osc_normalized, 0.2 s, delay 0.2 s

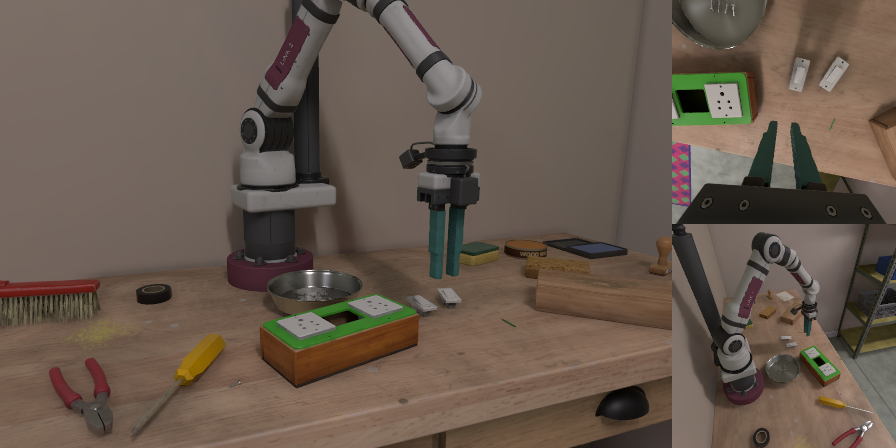R 365 134 979, 0 -1 -100, -2 100 -1, 19. Camera 898 -316 1185, -87 45 -20, 46 89 0

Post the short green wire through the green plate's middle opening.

[0.040, 0.234, -0.078, 0.014, 0.006, -0.070, 0.53]
